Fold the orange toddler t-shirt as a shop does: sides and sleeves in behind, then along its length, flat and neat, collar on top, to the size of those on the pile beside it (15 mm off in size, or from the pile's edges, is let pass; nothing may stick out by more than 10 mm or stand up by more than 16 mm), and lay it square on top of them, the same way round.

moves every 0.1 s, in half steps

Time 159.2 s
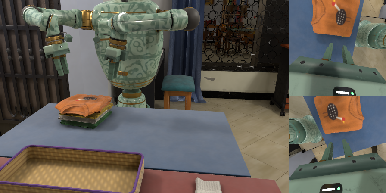C519 R414564514520598494472500404030e360503575 L466564498480598507528499596030e546507518

R507508499 L500500500
R513520496501500501497
R517528495501500504500
R520530495501502504496
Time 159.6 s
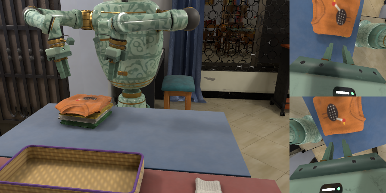C519 R415567513519598495472500404027e362505573 L466564498480598506528500596030e546507518

R523532495501500504500
R526534495501500504500
R524534494501500504500
R521532494500500503497
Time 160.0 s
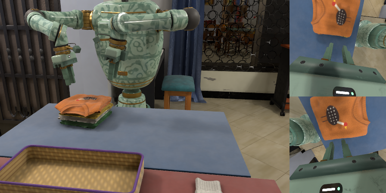C519 R421575511515599496472501404025e367508569 L466564498480598506528500596030e546507518

R520526495500500503500
R517522498500500503500
R510512499500500503500
R503504500
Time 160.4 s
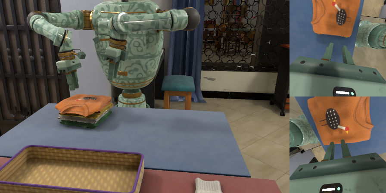C519 R424580511514599496472500404022e370510566 L466564498480598506528500596030e546507518

hold
hold
R493518504
R486538505
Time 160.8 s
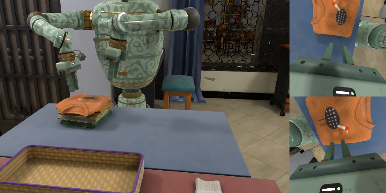C519 R424581511513599496472500404022e370511566 L466564498480598506528500596030e546507518

R488542505
R496532501
R500528500
R500528500
